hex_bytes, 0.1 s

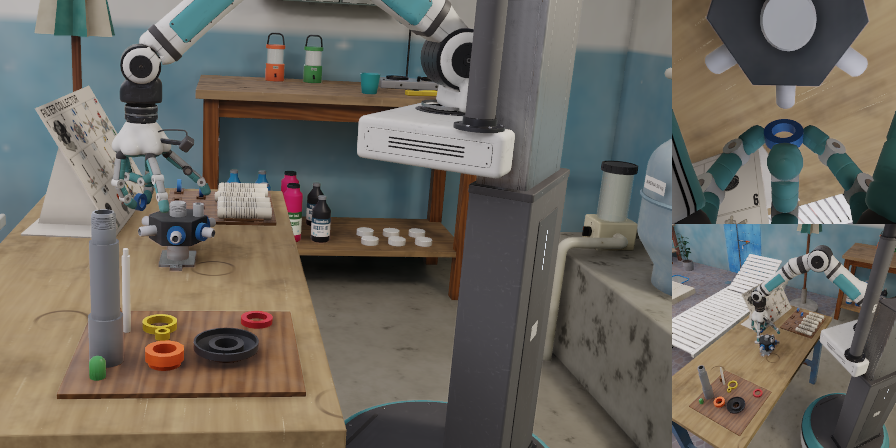R -345 382 1456, 0 100 1, -97 0 -25, 92, tips 0 -119 127, 110 -36 130, 14 18 146, 13 -17 93, -22 -8 147. Base. Camera 482, 2 27 96, 100 -6 0

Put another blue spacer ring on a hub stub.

7FF7F186980080080082E800800800800800800800800800800800800800800800800800800
